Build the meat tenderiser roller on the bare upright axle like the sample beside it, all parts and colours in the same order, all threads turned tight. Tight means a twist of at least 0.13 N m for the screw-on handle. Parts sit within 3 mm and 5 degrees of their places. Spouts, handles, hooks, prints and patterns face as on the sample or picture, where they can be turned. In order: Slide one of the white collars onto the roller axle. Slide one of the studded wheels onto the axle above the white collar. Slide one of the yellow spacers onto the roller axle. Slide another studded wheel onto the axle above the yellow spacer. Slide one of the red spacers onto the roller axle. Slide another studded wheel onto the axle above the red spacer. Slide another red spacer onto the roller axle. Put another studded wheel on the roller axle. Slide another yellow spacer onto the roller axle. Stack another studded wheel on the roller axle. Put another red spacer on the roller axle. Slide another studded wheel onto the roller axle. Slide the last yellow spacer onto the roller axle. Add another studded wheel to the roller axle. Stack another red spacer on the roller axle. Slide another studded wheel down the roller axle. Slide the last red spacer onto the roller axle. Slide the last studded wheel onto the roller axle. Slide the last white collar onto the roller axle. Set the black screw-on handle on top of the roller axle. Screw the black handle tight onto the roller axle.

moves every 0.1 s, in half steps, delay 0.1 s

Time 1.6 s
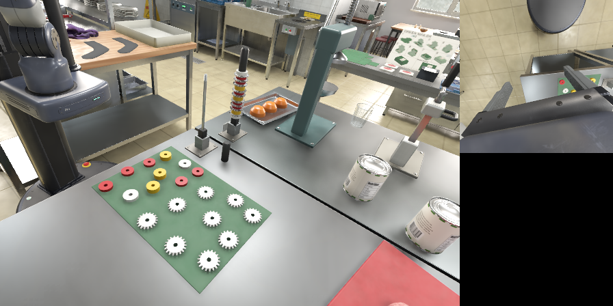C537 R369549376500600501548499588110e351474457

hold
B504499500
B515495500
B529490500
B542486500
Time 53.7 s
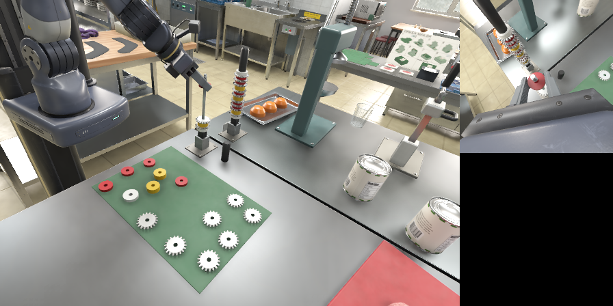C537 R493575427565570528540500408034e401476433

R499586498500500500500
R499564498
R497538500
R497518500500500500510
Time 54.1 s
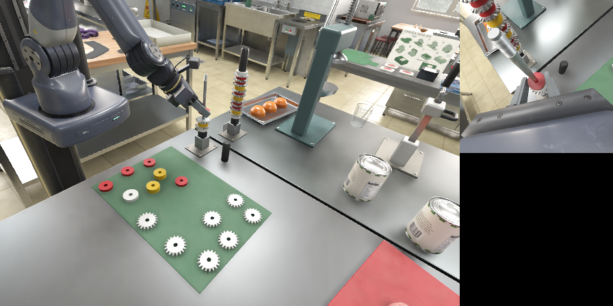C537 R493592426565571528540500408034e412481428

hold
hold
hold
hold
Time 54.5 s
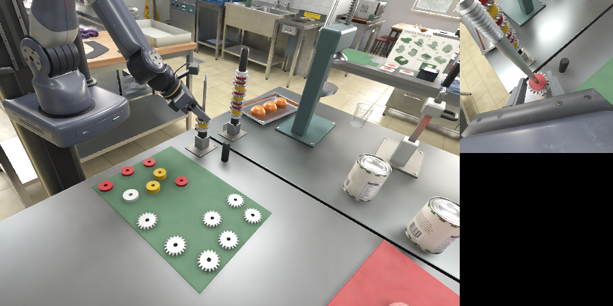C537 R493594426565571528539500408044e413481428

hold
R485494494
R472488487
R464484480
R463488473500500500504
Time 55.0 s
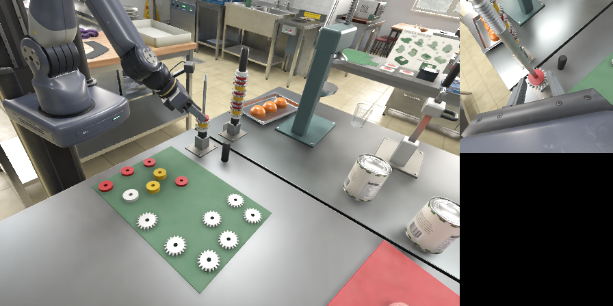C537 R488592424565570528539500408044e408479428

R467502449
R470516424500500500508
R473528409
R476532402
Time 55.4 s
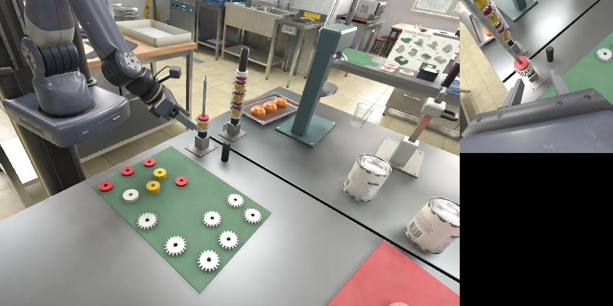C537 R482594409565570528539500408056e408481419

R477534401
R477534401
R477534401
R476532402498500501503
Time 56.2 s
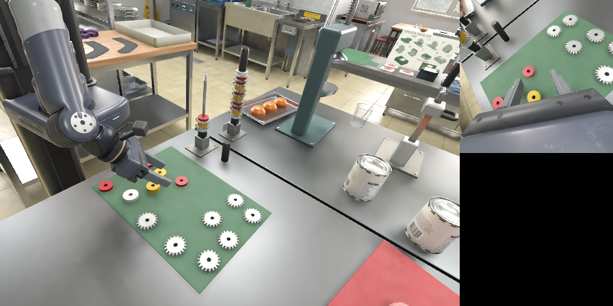C537 R472609365565570528540500408059e409497389

R477526411
R481524425
R487520449
R493518472
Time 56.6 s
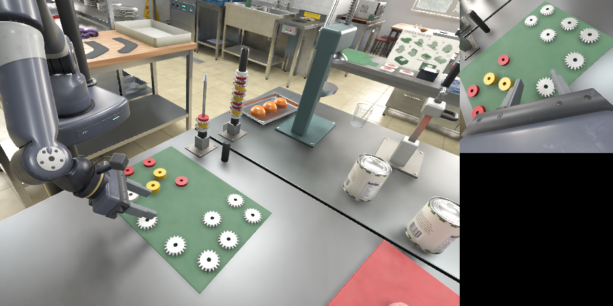C537 R468614349565570528540500408059e407506379

R497510490
hold
hold
hold
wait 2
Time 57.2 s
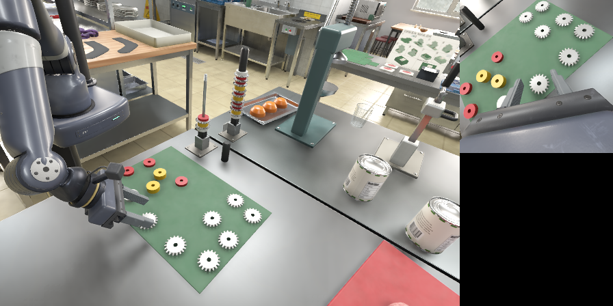C537 R467616347565571528540500408059e407507378

hold
R500498503
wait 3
R500512503
R501526502
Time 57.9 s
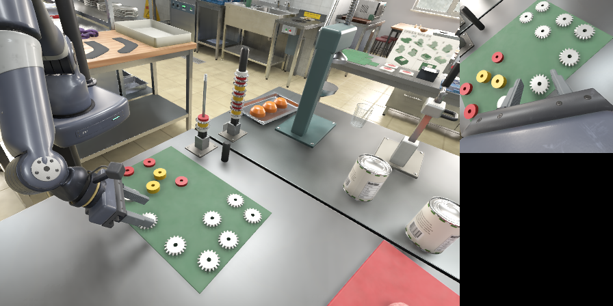C537 R468616348565571528540500408059e408508378

R501530502
R501524502
R500514503
hold
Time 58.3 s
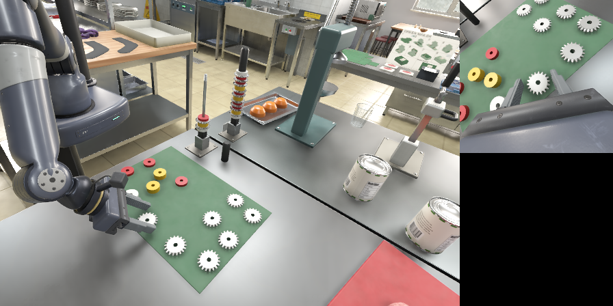C537 R468622348565571528540500408059e409511375

hold
R498498501500500500485
hold
hold
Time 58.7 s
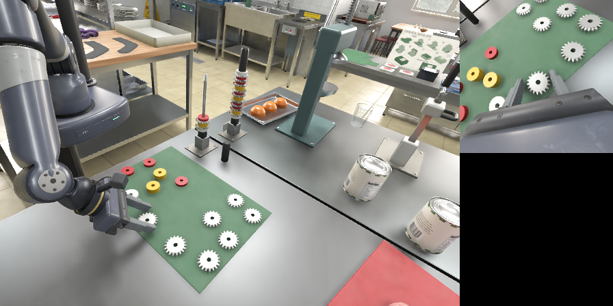C537 R468622348565571528540500408048e409511375

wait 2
R500498500500500500496
hold
R498498501
hold
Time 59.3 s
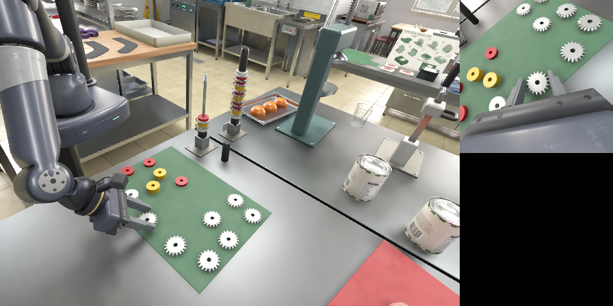C537 R468622348565571528540500408047e409511375

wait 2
R500482500
R500462503
R507438518
R515420534
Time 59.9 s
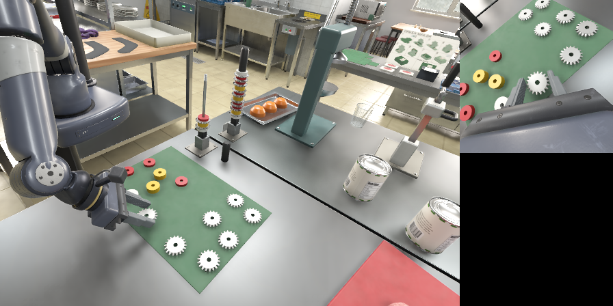C537 R469614349565571528539500408047e408506379

R520412551
R521412562
R524414568
R525420573
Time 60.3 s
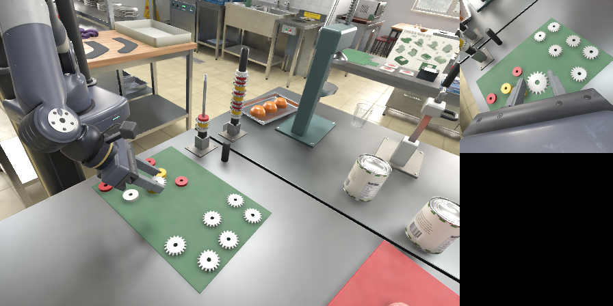C537 R473596362565571528539500408047e406492395

R525424577
R525426577
R524426578
R524428581
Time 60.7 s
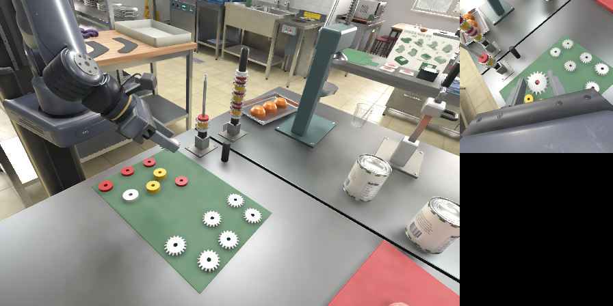C537 R479579378565571528539500408047e402481412

R522432582
R523432584
R523436587
R524440588
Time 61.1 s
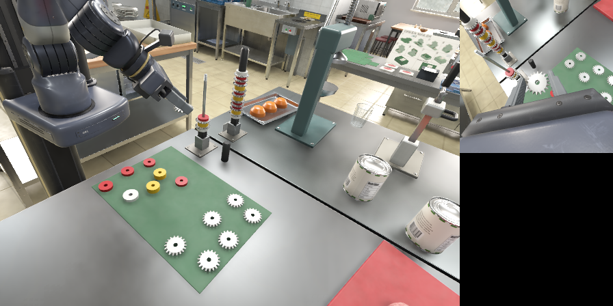C537 R484565397565571528540500408047e395475427

R525444593
R525450593
R527462591500500497500
R524476585
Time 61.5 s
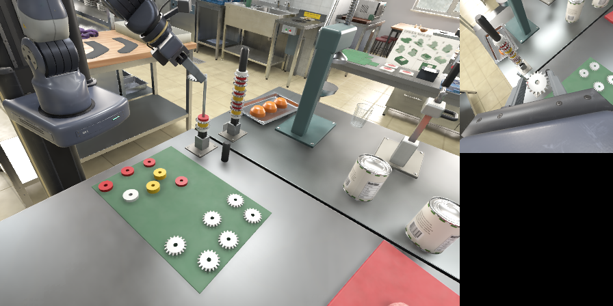C537 R490555417565571528539500408047e387473437

R518496565
R513512538
R507518518
R501516504
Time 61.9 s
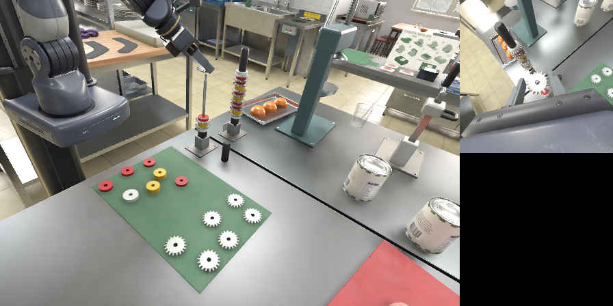C537 R493556427565570528540500408047e387473439

R499512498
R499510498
R499506498
hold
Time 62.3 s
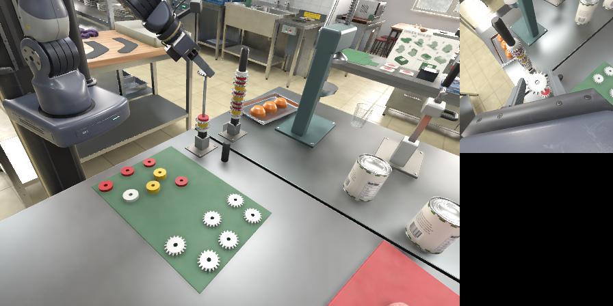C537 R493558427565570528540500408047e388473438

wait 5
R498500497
hold
hold
hold
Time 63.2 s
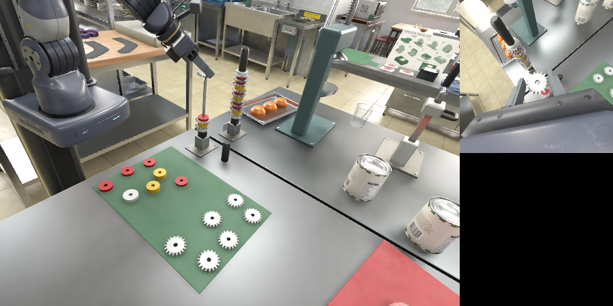C537 R493559427565570528540500408047e388473438

R500514500
R500536500
R499564498500496500500
R497588500500494500500
R500600500500494500500
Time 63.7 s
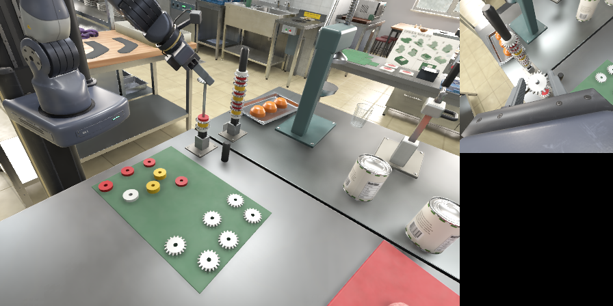C537 R493569427565570529541500409047e397475435

R498598501500494500500
R497580500500494500500
R497560500
R497536500
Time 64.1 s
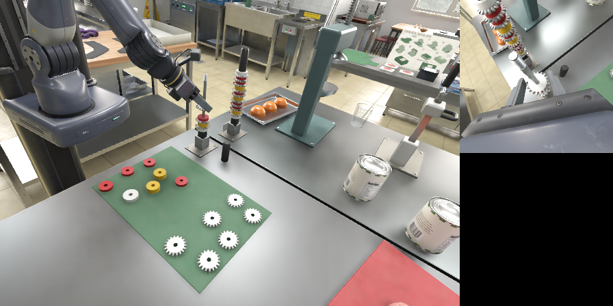C537 R493588427564570532545500411047e410480428

R497518500500500500510
hold
R500500500
R500498500
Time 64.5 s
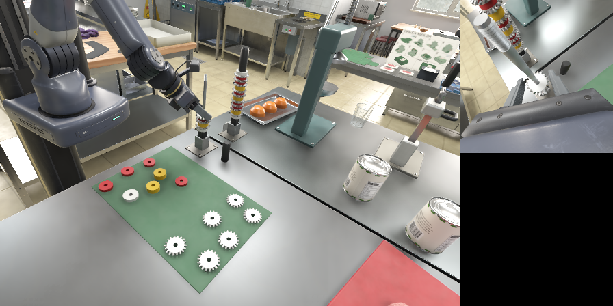C537 R493592427564570532545500411057e412481427

hold
hold
R484492492
R470486485
R463484476
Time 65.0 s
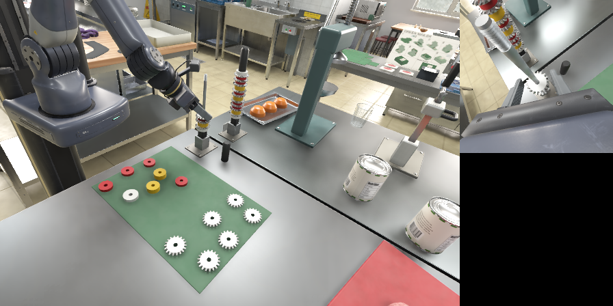C537 R490590425564570532545500411057e409480427

R462492469500500500497
R466508445
R475528423498502501493
R483548411500504503500
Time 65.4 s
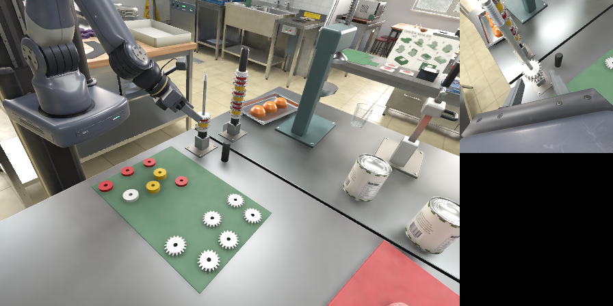C537 R484591416564570532545500411049e408480422

R489560409500504500500
R493566411500506500500
R497568413500506500500
R499560419500504500500
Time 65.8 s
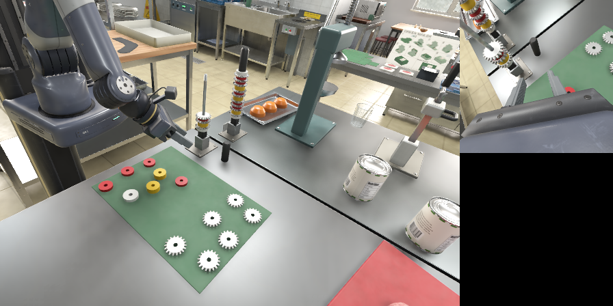C537 R482604397564570530542500409047e416490405

R500550426500504500500
R500538449
R500524474
R500512490
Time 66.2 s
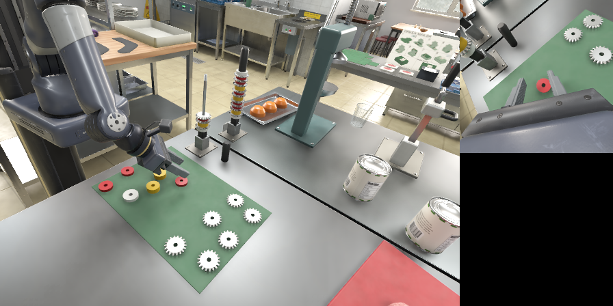C537 R483614383565570529540501408047e419498395

hold
hold
hold
hold
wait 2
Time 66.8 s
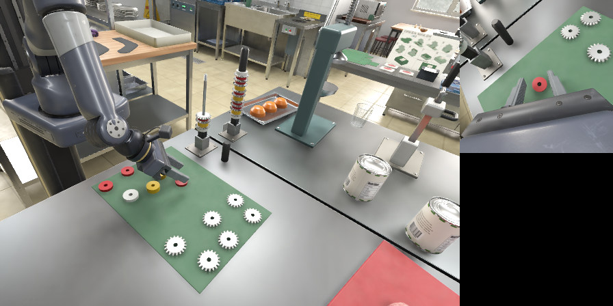C537 R483615383565570528540500408047e419499395

R498498501
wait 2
R498512501
R498526501
R498530501
R500524500
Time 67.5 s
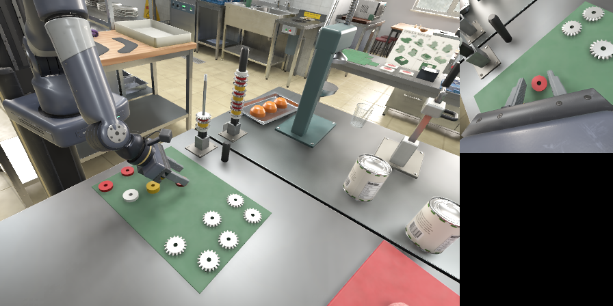C537 R483620383565570528540500408047e421501393

R500514500
hold
hold
R498498501500500500484
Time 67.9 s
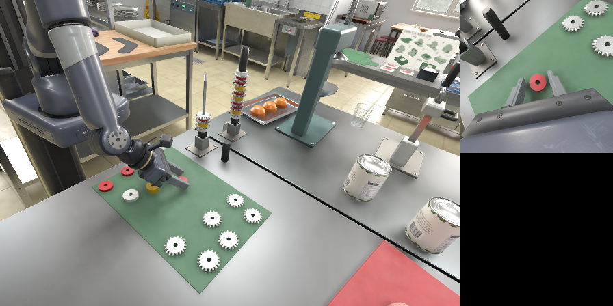C537 R483622383565570528540500408047e422503392

hold
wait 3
R497500500500500500496
hold
hold
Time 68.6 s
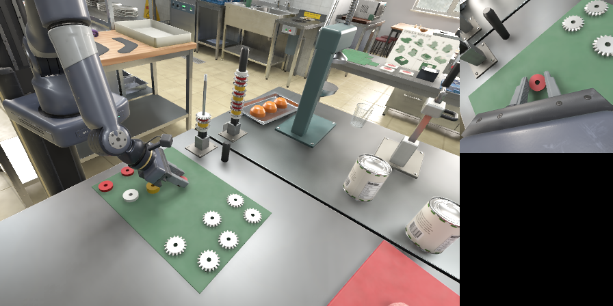C537 R483622383565570528540500408034e422503392

R498484501
R498462501
R502432509
R505410519
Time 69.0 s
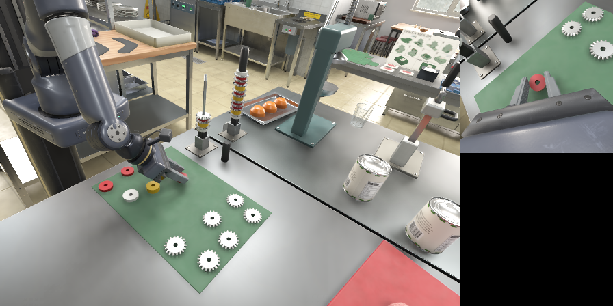C537 R483614383565570528540500408034e419497396

R507398528
R508394532
R508398539
R509400544
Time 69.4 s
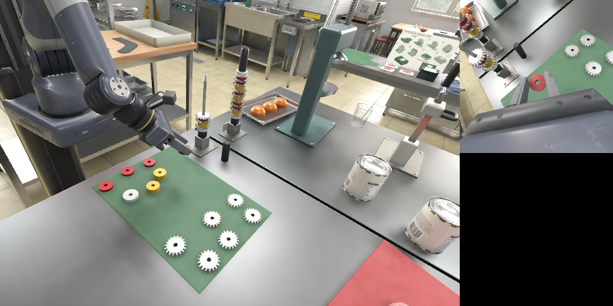C537 R485592390565571528539500408034e409484411

R510402548
R511404550499500498500
R514406556
R513410561
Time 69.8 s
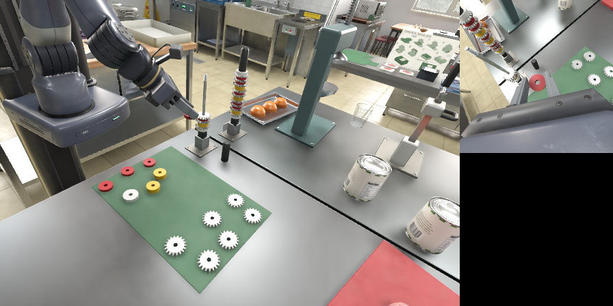C537 R488568403565571527539499408034e398476427

R514418568
R516424574
R517444579
R517464576
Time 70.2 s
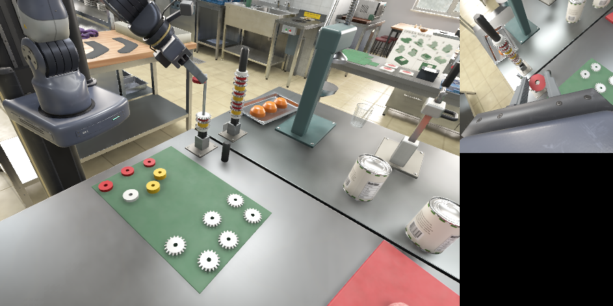C537 R491555418565571527539499408034e388473437

R515490560
R510510538
R502518516
R500516503
